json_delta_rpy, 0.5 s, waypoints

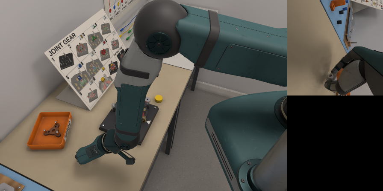R 247 543 26, 58 25 -77, -39 92 0, 11, tips 15 28 124, 15 64 126, 7 45 63. Base. Camera -177 401 733, 69 -11 -72, -15 -99 1

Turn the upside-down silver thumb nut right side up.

{"arm": {"position": {"x": -0.3, "y": -1.5, "z": -3.0}, "rotation": {"roll": 5.1, "pitch": -11.5, "yaw": 6.2}, "grip": 0.00, "thumb": {"thumb_x": 0.6, "thumb_y": 5.8, "thumb_z": -2.0}, "index": {"index_x": 0.7, "index_y": -6.4, "index_z": -1.4}, "middle": {"middle_x": 0.0, "middle_y": -0.7, "middle_z": 0.6}}}
